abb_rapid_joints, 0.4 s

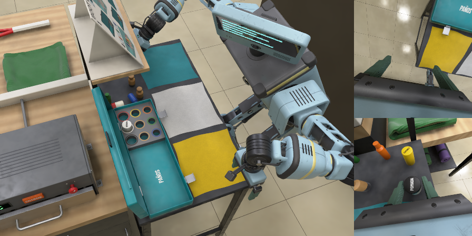R joints 141 80 -115 119 55 -49 -128, 569 -411 41, 71 1 -71, 2 -100 0, 46. L joints 25 114 29 106 119 -101 27, 406 439 229, 0 0 -100, 0 -100 0, 110. Torso joints 306. Base. Camera 819 783 1278, -23 -51 -83, -94 35 5
T_ROB_R: MoveAbsJ [140.7,80.4,-114.5,118.6,54.6,-48.8,-128.3], vmax, fine, tool0;
T_ROB_R: g_MoveTo 45.9;
T_ROB_L: MoveAbsJ [25.4,114.1,29.0,105.9,118.9,-101.1,26.7], vmax, fine, tool0;
T_ROB_L: g_MoveTo 110.0;
Set_torso [306.3];
Set_base [0.0,0.0,0.0];

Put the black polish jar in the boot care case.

T_ROB_R: MoveAbsJ [140.6,80.3,-114.5,118.6,54.5,-48.7,-128.3], vmax, fine, tool0;
T_ROB_R: g_MoveTo 35.9;
Set_base [0.0,-0.1,0.0];
